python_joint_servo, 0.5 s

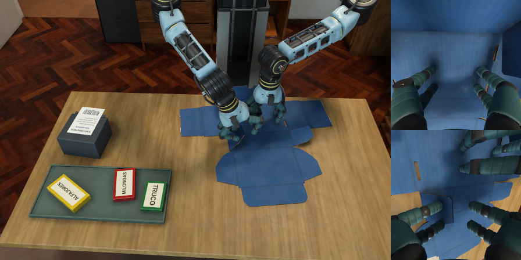R joints 71 13 -92 47 106 -62 -70, 571 -30 41, -4 43 -90, -8 90 43, 38, tips 19 -28 112, 19 27 112, -19 26 111, -19 -27 111. L joints 69 17 -95 78 72 -75 -19, 472 37 17, 0 0 -100, -12 99 0, 71, tips 19 44 131, 19 -43 131, -19 -43 131, -19 42 131. Torso joints 714. Base. Camera 1279 -147 802, -69 -4 -73, -3 100 -2
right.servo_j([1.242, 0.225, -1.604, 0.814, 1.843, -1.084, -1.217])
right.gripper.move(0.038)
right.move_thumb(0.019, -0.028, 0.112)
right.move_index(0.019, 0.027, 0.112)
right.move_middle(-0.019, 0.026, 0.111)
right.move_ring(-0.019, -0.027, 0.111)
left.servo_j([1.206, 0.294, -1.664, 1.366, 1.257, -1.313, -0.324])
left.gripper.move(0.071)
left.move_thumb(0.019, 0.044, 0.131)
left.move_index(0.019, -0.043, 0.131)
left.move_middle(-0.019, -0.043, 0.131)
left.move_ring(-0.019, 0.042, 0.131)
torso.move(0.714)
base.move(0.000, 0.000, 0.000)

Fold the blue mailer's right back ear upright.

right.servo_j([1.213, 0.130, -1.604, 0.714, 1.813, -1.069, -1.221])
right.move_index(0.019, 0.027, 0.111)
right.move_middle(-0.019, 0.027, 0.111)
left.servo_j([1.193, 0.291, -1.670, 1.349, 1.253, -1.298, -0.333])
left.move_thumb(0.019, 0.044, 0.130)
left.move_index(0.019, -0.043, 0.132)
left.move_middle(-0.019, -0.044, 0.131)
left.move_ring(-0.019, 0.043, 0.131)
